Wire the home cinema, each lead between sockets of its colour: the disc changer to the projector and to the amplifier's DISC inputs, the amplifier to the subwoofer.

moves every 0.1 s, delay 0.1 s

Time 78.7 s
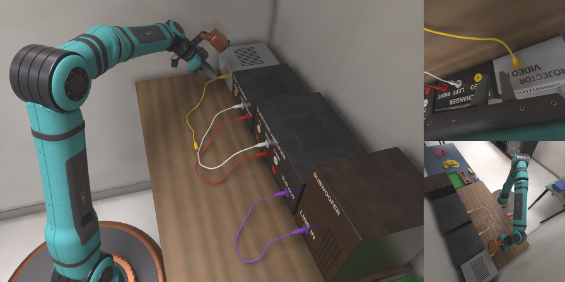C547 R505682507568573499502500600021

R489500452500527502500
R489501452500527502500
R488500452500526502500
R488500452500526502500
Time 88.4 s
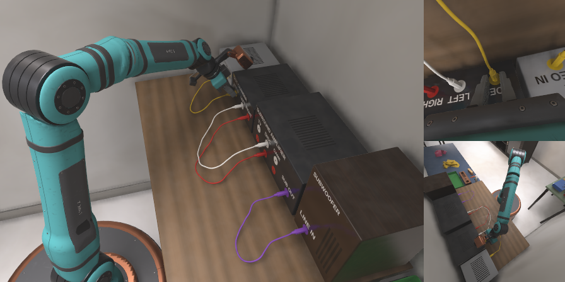C547 R522691494557581515476500597022

hold
R498497498
hold
R498496498
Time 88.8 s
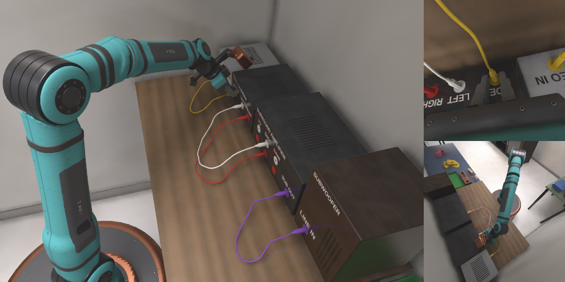C547 R522691494558580514476500597021

R495489498
R490479497500500500507
R482465495
R474454492500500500520
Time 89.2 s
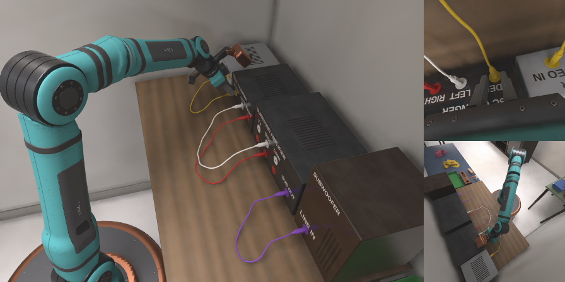C547 R520688493558580515475500597028

R470447491
R468442490501500499518
R468440491
R468440490500500500518
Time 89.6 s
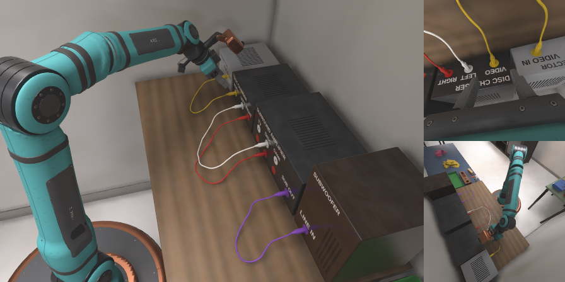C547 R511672491558580515475500597062

R469440491
R470443491500500500508
R475451492
R480461494
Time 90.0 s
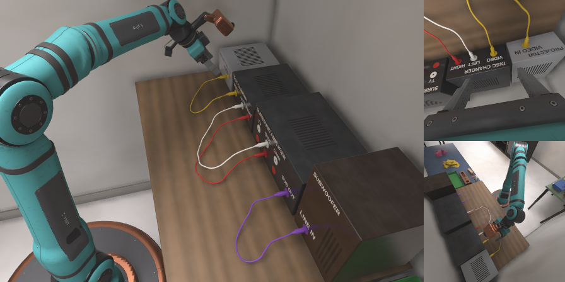C547 R502655489558580515475500597088

R487476496
hold
hold
hold
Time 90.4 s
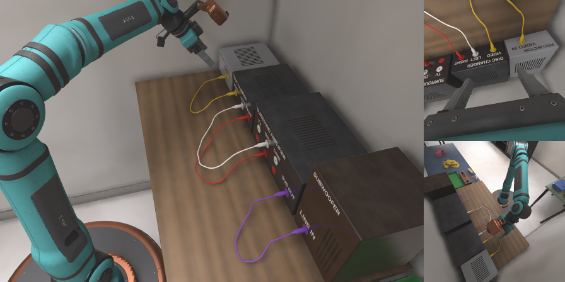C547 R498647488558580515475500597088

R499498499
hold
hold
hold
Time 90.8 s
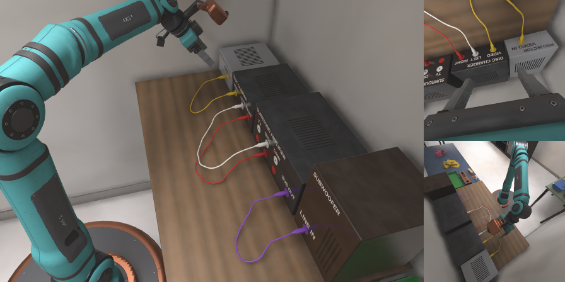C547 R498647488558580515475500597088

hold
hold
hold
hold
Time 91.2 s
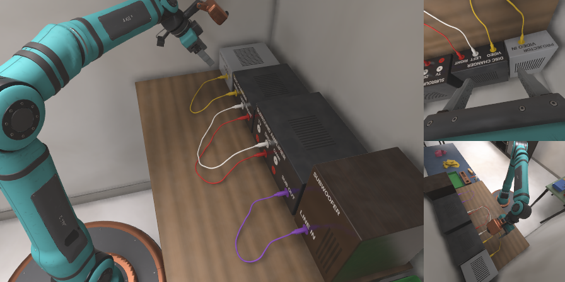C547 R498647488558580515475500597088

done
